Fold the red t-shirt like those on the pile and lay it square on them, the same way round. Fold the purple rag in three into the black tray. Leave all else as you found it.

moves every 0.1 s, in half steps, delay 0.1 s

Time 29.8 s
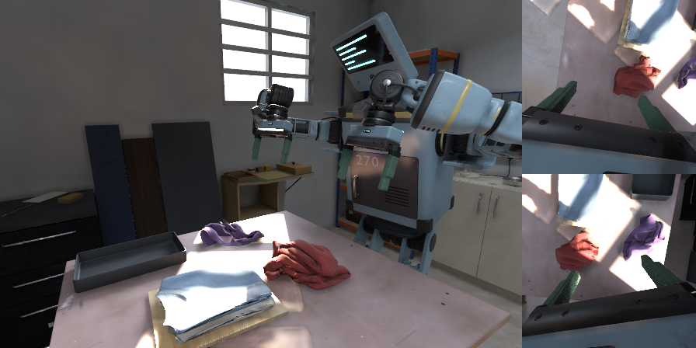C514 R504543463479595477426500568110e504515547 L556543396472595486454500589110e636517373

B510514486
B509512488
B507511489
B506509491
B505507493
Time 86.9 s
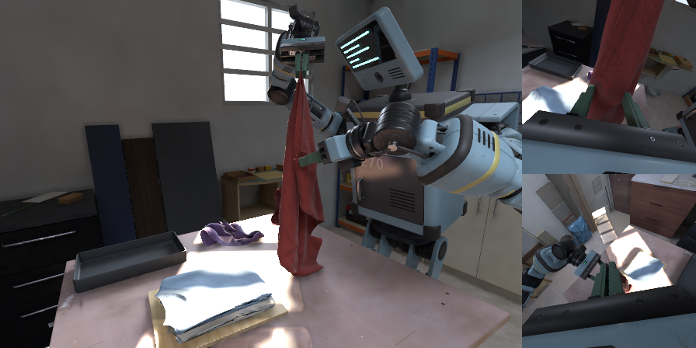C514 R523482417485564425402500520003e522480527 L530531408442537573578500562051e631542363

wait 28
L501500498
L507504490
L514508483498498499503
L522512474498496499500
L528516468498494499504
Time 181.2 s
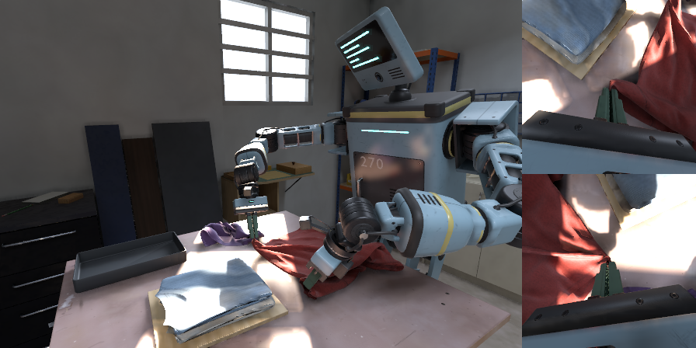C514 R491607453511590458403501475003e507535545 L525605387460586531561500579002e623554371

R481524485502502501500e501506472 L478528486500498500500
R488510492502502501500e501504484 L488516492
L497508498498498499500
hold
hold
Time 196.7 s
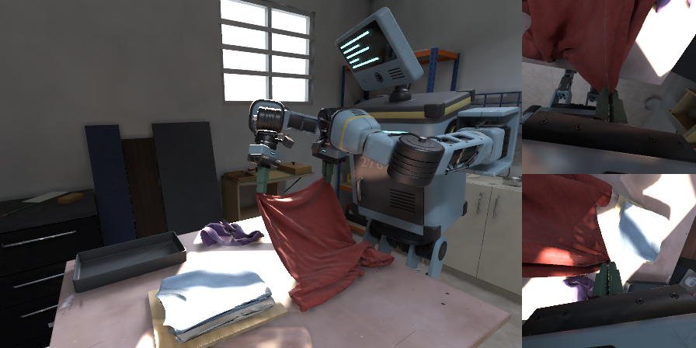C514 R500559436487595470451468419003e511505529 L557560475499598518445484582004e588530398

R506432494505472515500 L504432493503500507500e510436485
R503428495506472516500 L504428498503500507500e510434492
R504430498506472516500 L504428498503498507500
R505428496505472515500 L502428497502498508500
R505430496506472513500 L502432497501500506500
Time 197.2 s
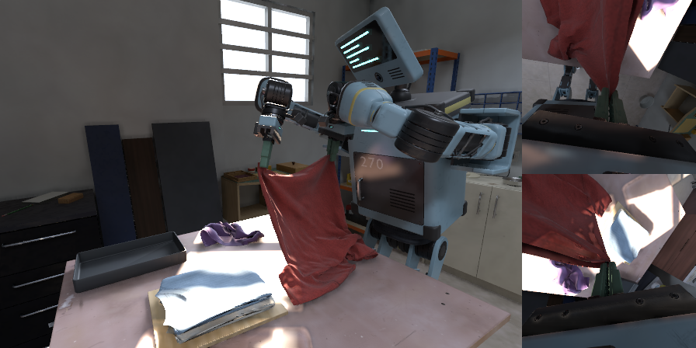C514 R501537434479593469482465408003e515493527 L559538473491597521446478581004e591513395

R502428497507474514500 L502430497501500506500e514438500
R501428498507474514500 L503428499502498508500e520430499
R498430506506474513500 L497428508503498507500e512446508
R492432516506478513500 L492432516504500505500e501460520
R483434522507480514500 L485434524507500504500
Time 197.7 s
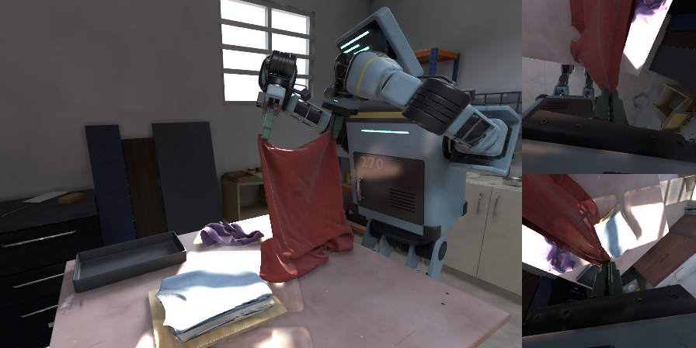C514 R502518434475592469510471405003e519485526 L560518473485596522447473580004e593498398

R482434524507480514500e515472507 L484434525507500504500
R486438522507482512500e517470511 L485440524507500504500
R489446521505484510500 L489446521505500503500
R489458517505488510500 L492458516505500503500
R491466511505490508500 L492466512
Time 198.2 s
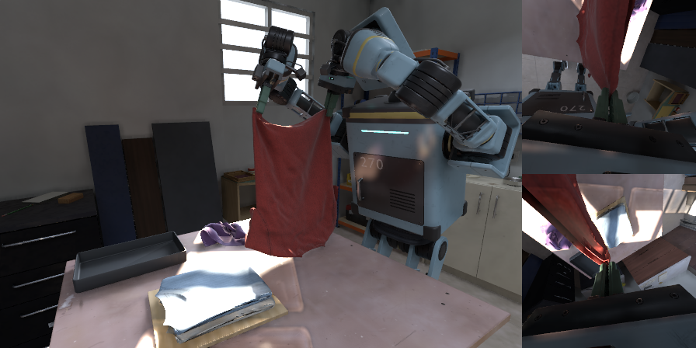C514 R498502440470591470529479407003e523479528 L556502479482595527448467579004e593490405

R495482504 L494484506
hold
L500500500
hold
hold
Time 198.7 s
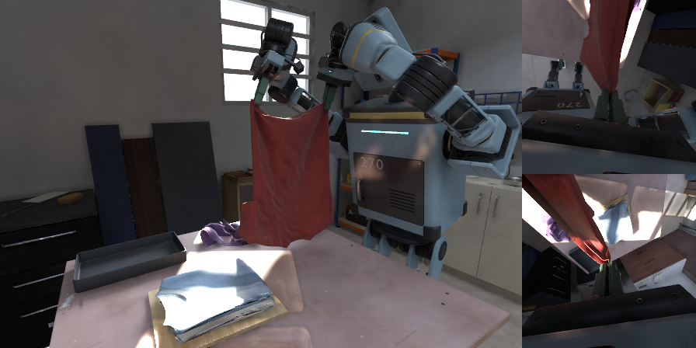C514 R497498441469590470533481407003e523478528 L555499480481594528448466579004e593489406

hold
hold
hold
hold
hold
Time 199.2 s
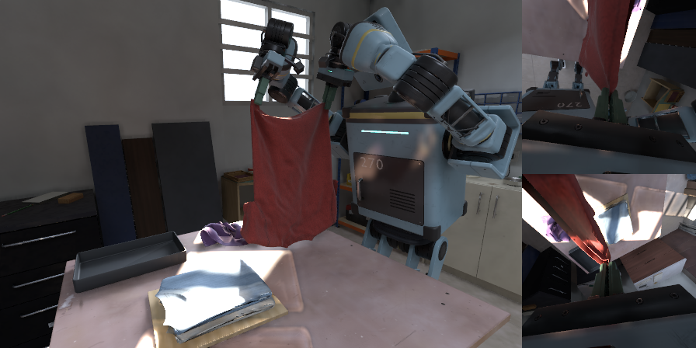C514 R497498441469590470533481407003e523478528 L555499480481594528448466579004e593489406

hold
hold
hold
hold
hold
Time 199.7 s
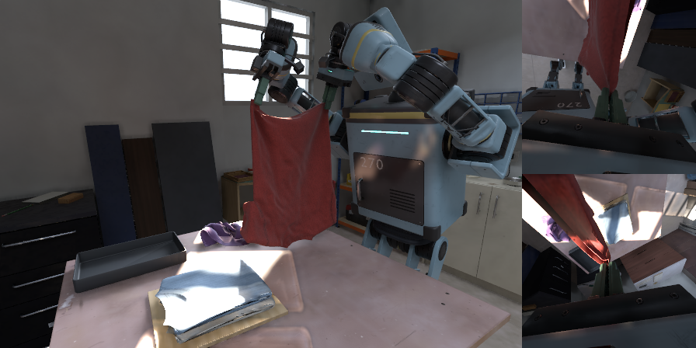C514 R497498441469590470533481407003e523478528 L555499480481594528448466579004e593489406

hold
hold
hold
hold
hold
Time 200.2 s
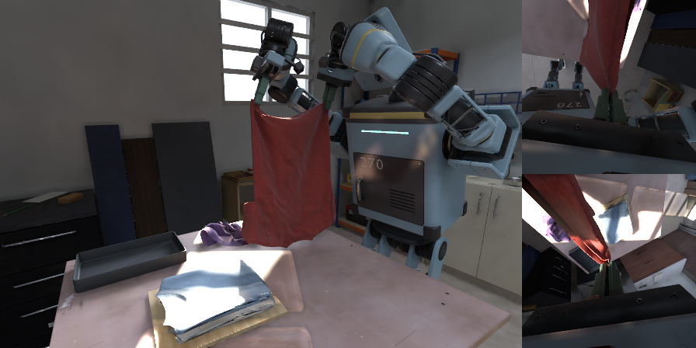C514 R497498441469590470533481407003e523478528 L555499480481594528448466579004e593489406

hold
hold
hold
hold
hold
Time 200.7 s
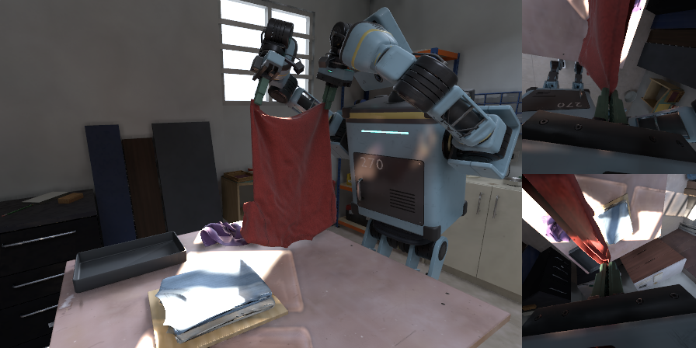C514 R497498441469590470533481407003e523478528 L555499480481594528448466579004e593489406

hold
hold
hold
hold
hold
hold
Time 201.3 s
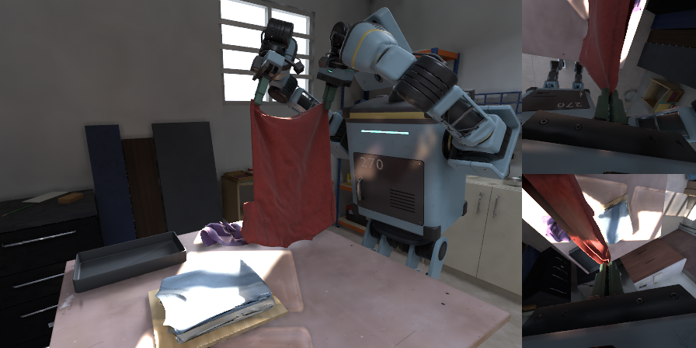C514 R497498441469590470533481407003e523478528 L555499480481594528448466579004e593489406

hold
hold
R493502510502498501500 L495500511502500501500
R487502520503498502500 L489500521503500502500
R480502530505498503500 L484502532505500503500
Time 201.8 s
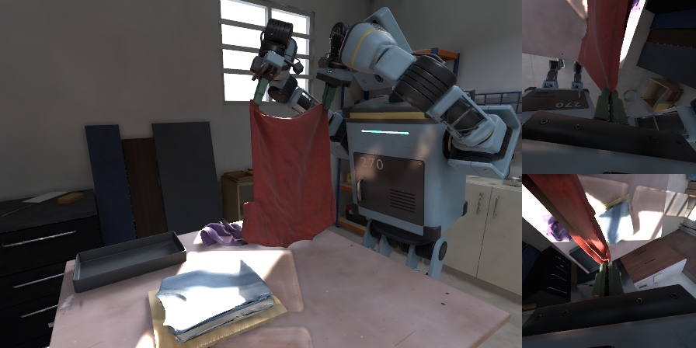C514 R495499443469591471534482408003e523479529 L554499483481594529449465578004e592489408

R478502538504498505500 L479504539505500503500
R475502543506496506500 L478504545507500504500
R471504545508496505500 L476504549506500506500
R474510540509496504500e496502528 L479510544506500506500
R480518530508496503500 L484518532505500503500
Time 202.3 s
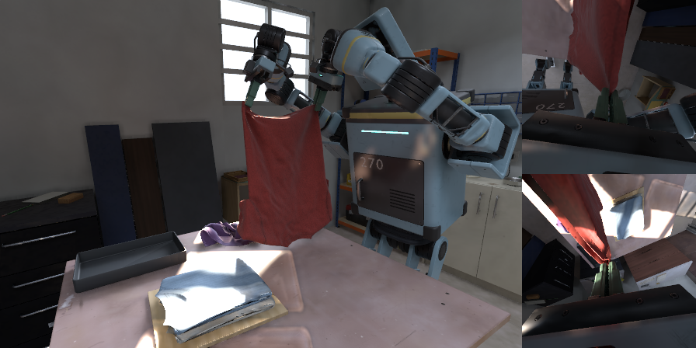C514 R489500453466591475537489408003e521480536 L549500493478592533450460577004e589489414

R493530510506496499500 L497532512
R505544492505496496500 L509542494502500501500
R512550482505496496500 L513548480
R515548476505496496500 L516548475501500498500
R518544471505498496500 L519544474e507526459
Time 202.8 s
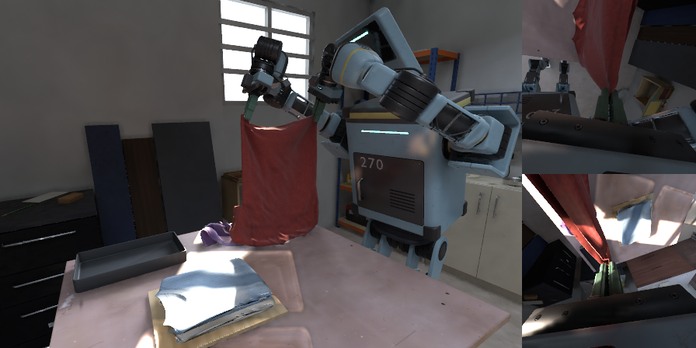C514 R489510454468592479540493409003e518483538 L549510494476591535450458576004e587495412

R521540468504498498500 L522540469499500497500
R524538466502498497500 L524538466499502497500
R523540465502498497500e500508474 L523540465499502497500
R522540466502498497500 L522538466499500497500
R522538466502498497500 L522538466499500497500
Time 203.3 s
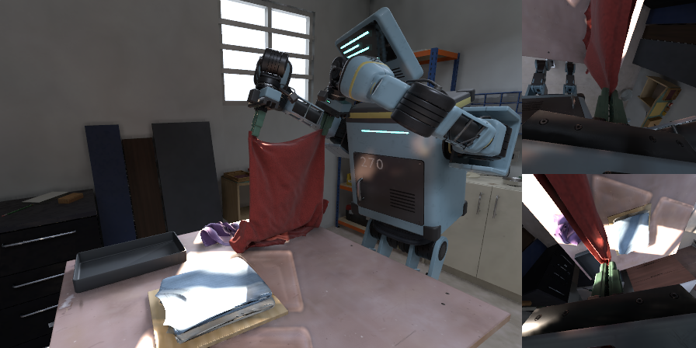C514 R495521445471594481542495409003e518486530 L555522485478591535450459576004e590503401

R523538467502498497500 L522538466499502497500
R522538466 L522538466499502497500
R522538466501498498500 L523538467499500497500
R522538466502498497500 L523538467499500497500
R522538466502498497500 L522538466499502497500
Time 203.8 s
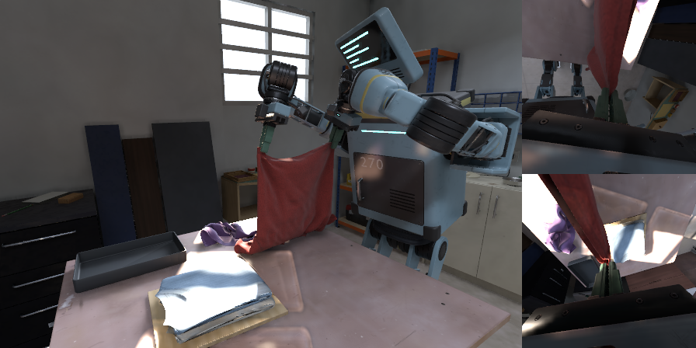C514 R502533435475595483543495410003e518491520 L562533475481592535449460577004e595512389

R523540465502498497500e508510465 L522538466499502497500
R522538466504498498500 L522538466499500497500
R522536466504498498500 L522538466499500497500
R522542466502498497500 L523540465
R522538466501498498500 L523538465499502497500
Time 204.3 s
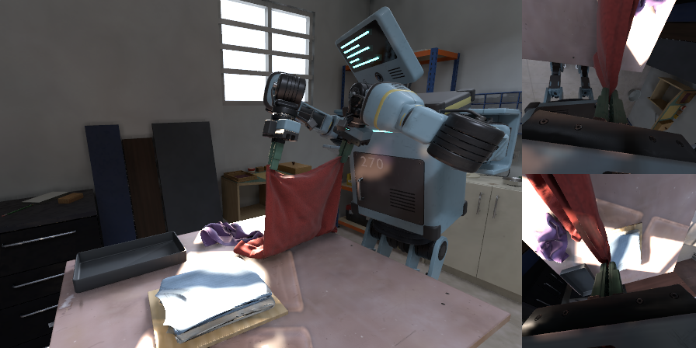C514 R507542426477596485545497411003e520494512 L567543467483592534449462577004e601519381

R523538467501498498500 L522538466498502496500
R523538467502498497500 L523538467498500496500
R522540466502498497500 L523538467499500497500
R523538465501498498500 L522538466
R523538465501498498500e518516461 L522538466499502497500
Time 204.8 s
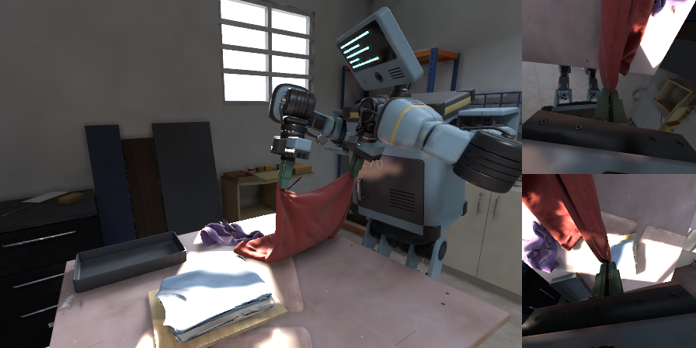C514 R514554416480597486546497411003e523501500 L574555456485593534449464578004e612529372

R521536468502498497500 L522538466
R518534471 L520534470499500497500
R517530473501500498500 L519530474499500497500
R515526476501498498500 L514524478
R511520483501498498500 L511518483
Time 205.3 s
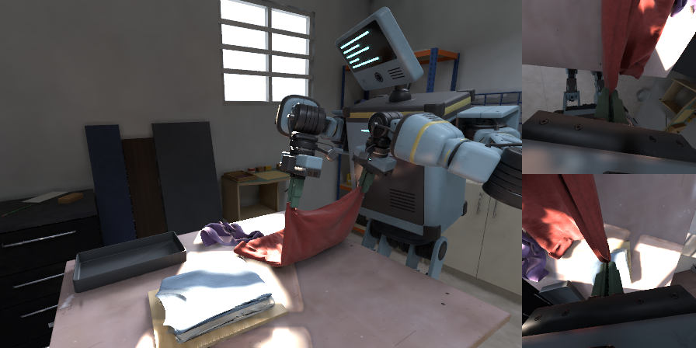C514 R519563409482598488547498412003e527506493 L579563449488594533448465578004e620534367

R505508492 L505510492
hold
hold
L500500500501500498500
L500500500
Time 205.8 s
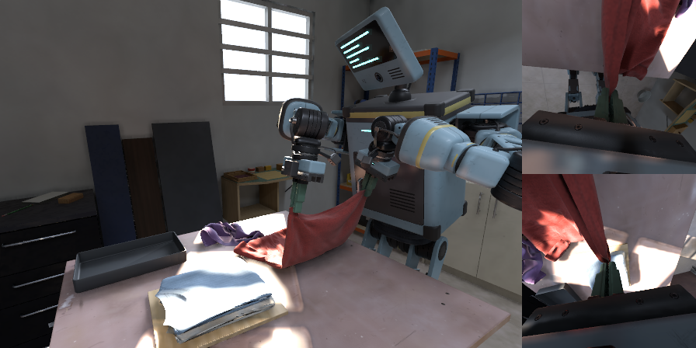C514 R520564407483598488548498412003e529508491 L580565447488594533448466578004e623536365

hold
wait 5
R499500502 L499500502 B500501500
R498500503 L498500503 B500502500
R497500505 L497500505 B500503500
R496500507 L496500507 B500504500
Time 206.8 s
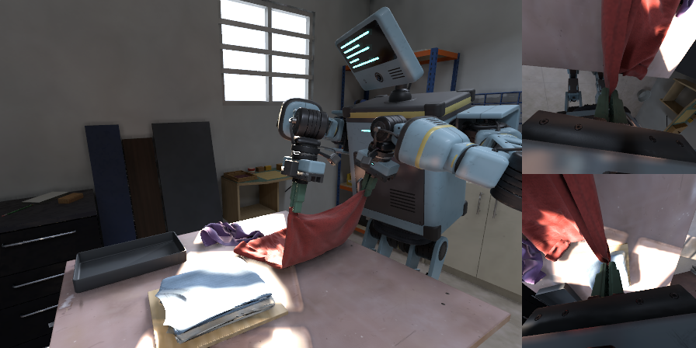C514 R520564407483598488548498412003e529507491 L580565448488594533448466578004e623536365

R495500508 L493500507 B500505499
R492500509 L492500509 B500506499
R491500511 L492500512 B500507500
R491500513 L491500513 B499508500
R491500513 L490500512 B499509500
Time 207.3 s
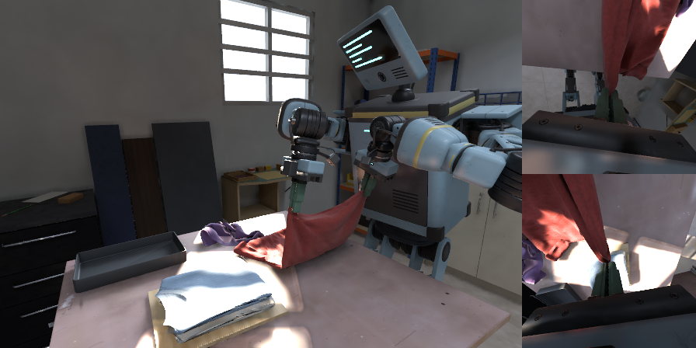C514 R520564407483598488548498412003e528507491 L580565448489594533448466578004e621536365

R489500514502500501500 L490500515 B500510500
R489500514 L489500517 B500510500
R487502516e490492515 L487500516 B499510499
R486500517e491492518 L486500517 B499510499
R488498518 L488500518 B500510500
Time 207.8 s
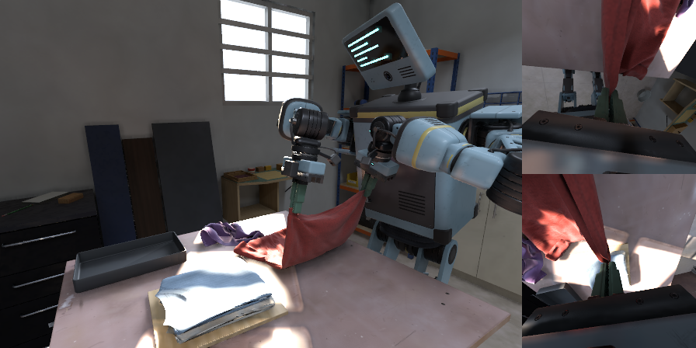C514 R520565407482598489547499412003e529506491 L580565448489594534448466578004e619536363

R489498517 L489498517 B500510500
R487504516 L487502516 B500510499
R487500516 L487500516 B499510499
R489498517 L489498517 B499510500
R490498515 L492498516499500502500 B500509500
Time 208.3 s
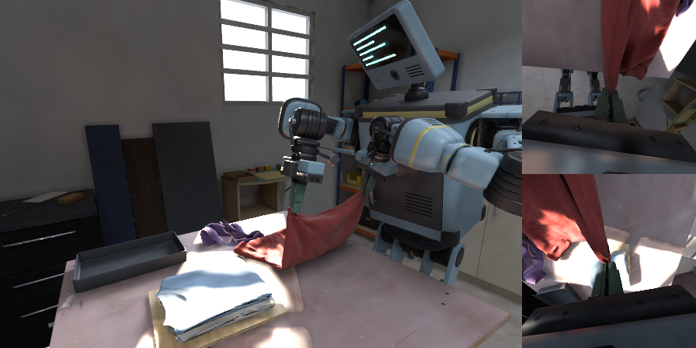C514 R519565408482598489547498412003e529506491 L579565448489594534448466578004e617535363

R490500512 L490500512 B500509500
R490502512 L488502511 B500508500
R492502512 L491500511 B500507500
R493498510 L495498511 B499506499
R495498508 L496500509 B499505499
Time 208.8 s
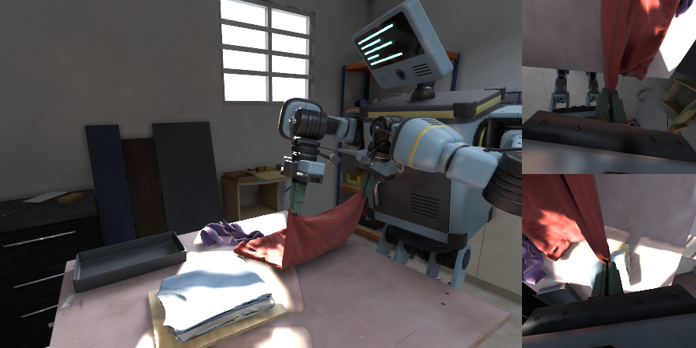C514 R520565407482598489547498412003e530506491 L580565448488594533449466579004e616535362

R496500507 L496500507 B500504500
L495500504
R497500501 B500501500
hold
hold
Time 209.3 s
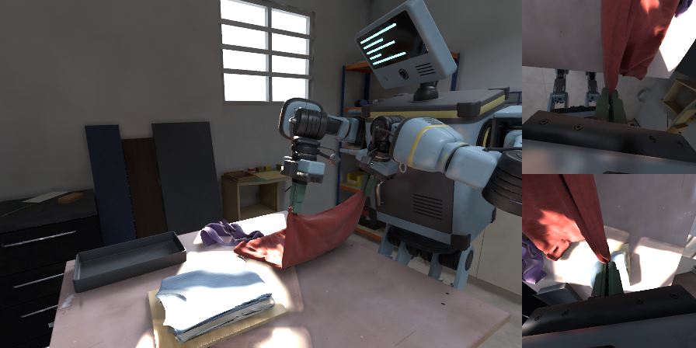C514 R520565407482598489547499412003e530506491 L580565448488594533449466579004e616535362

R500500500
hold
hold
hold
hold
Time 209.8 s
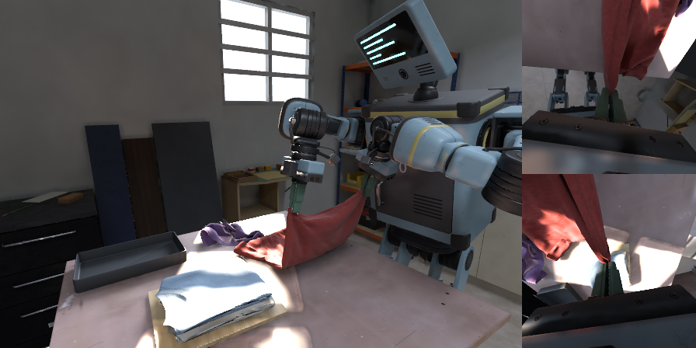C514 R520565408482598489547498412003e530506491 L580565448488594533449466579004e616535362

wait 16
Re497508501
Re493526500
Re491542499
Re493546500
Re495546497
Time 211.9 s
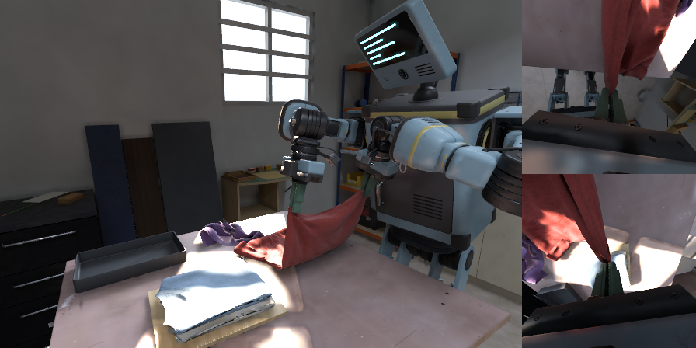C514 R520565408483598489547499412003e529511491 L580565448488594533449466579004e616535362

R500500500e498548496
Re499546494
Re503544492
R502506497e503540492 L502504497
R505508489496500502500e504524493 L507508490
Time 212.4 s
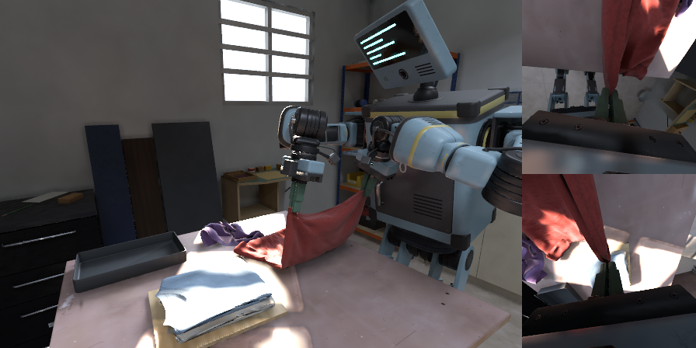C514 R520565408483598489547499412003e529526489 L580565448488594533449466579004e616535362

R511518483495500504500 L511516483502500501500
R516520475494498506500 L515520476
R521532471495498504500 L521530471503500499500
R522534466492500505500 L522532466503500502500
R524534463490498505500 L523534465503500502500
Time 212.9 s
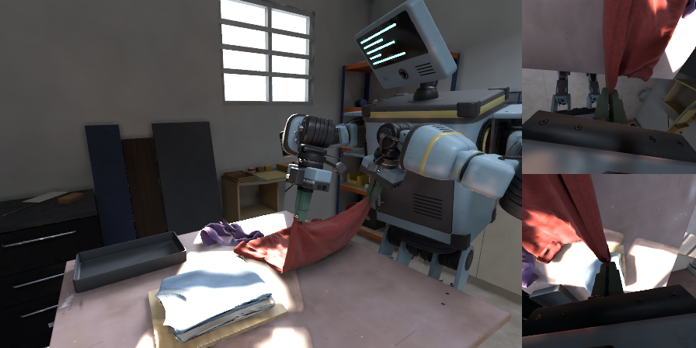C514 R523570403480597485548497412003e530529486 L583570443488593534449465578004e622539357

R524534463491498506500 L524534466
R523534465491498506500 L524534466502500501500
R523536465491500506500 L523534465502500501500
R523536465490500505500 L523534465503500502500
R523534465491498503500 L523534465
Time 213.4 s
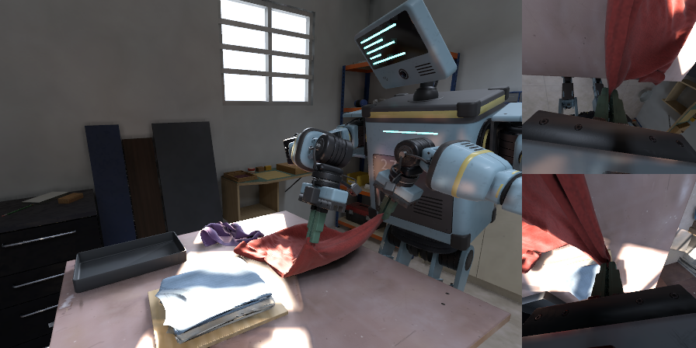C514 R529579393475594477549492413003e534535481 L589580433486592536449462577004e637545350

R523534465492498505500 L524534466503500499500
R524534463491498506500 L523534465504500500500
R524536463491498506500 L523534465
R523534465491500506500 L524534463502500501500
R523534465490500505500 L523534465502500501500
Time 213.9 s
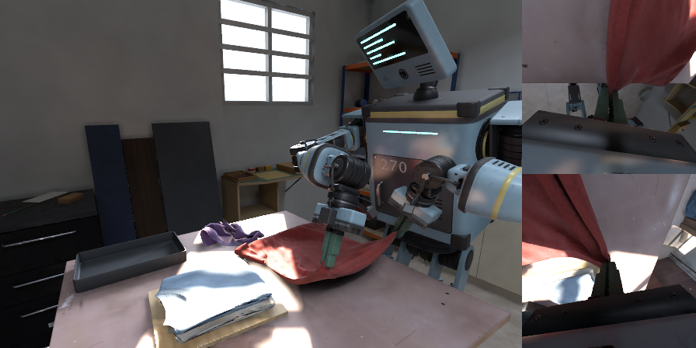C514 R536590382470590468551487415003e541542475 L597590422485591539450459576004e658549344

R522536466490498505500 L523536467502500501500
R522536466490498508500 L523538467501498503500
R522538466488500507500 L521538468
R521538468488500507500 L521538468499498502500
R520538470488500507500 L521540468498498503500
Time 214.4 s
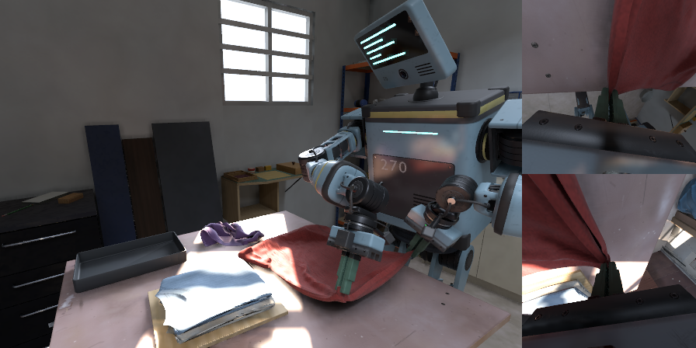C514 R542599373465585460552482417003e546547471 L602599414483590539450458576004e670550343

R522538466487500506500 L521538468
R523536465487500506500 L522534466498498503500
R524530463488500507500 L523530465497498505500
R523520465488502507500 L523524465497498505500
R522514469491502503500 L521516468498498503500
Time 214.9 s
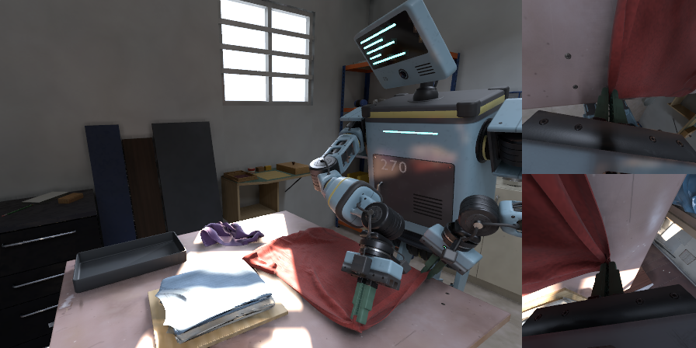C514 R548610363460577450554476419003e557554464 L609610404479591537450458576004e686548344

R516512475492502502500 L516512475498498503500
R510508485 L511506483
R504504493497500501500
R501500498 L501500498
R500500500
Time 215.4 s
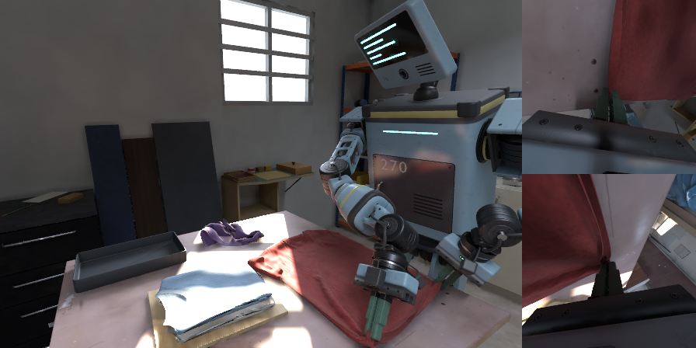C514 R552612359458574447553473420003e562555462 L612612399477591535450458576004e691546344

hold
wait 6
R500488500 L497488501497500501500
R499472502 L497474501496500500500
R498458503499500502500e479476503 L497460501493500496500
R497452505 L498450503492500495500e479482491
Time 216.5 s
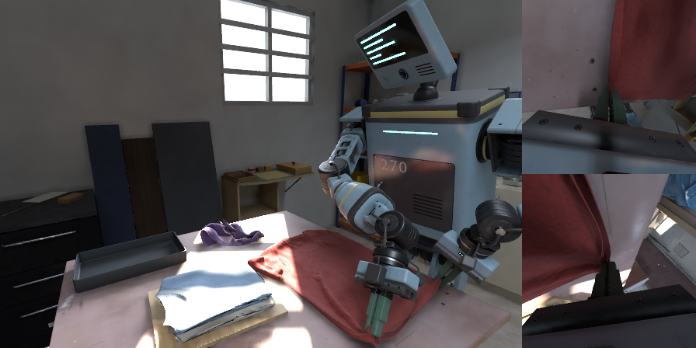C514 R552609359458574447553473420003e560554462 L612609399477591534450460577004e690545344

R497442505499502502500 L498440503490500493500
R495434504 L496436502491500492500
R496434507499500502500 L496434502491500492500
R496434507498500503500 L493434503488500492500
R495432504496500502500 L493434503489500495500
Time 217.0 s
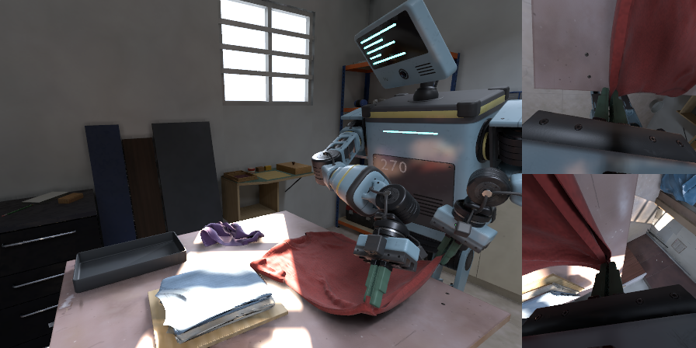C514 R550591360456572446553473420003e553545464 L611591400484596524447471580004e680540341

R495432504497498501500 L493434500489500495500
R495432504497496501500 L494432498489500495500
R493432503496496502500 L496432500491500496500
R493434503496496502500 L497432501491500496500
R496432502496496502500 L496432502489500498500e458458499
